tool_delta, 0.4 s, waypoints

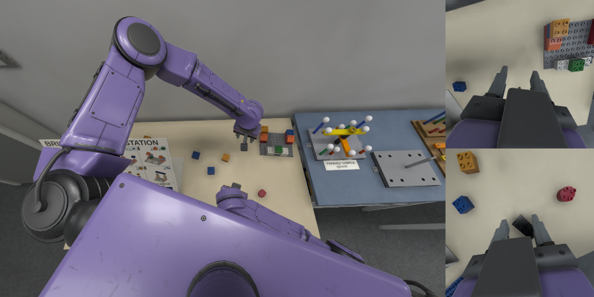R 49 707 140, 13 94 33, 94 -1 -35, 50. L 99 648 367, 6 99 16, 93 0 -36, 50. Base. Head 20 64. Camera 758, 0 90 43, 100 0 0

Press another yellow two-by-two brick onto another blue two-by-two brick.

R378503446488510530500 L356408496495486547500 B500500500 E500500
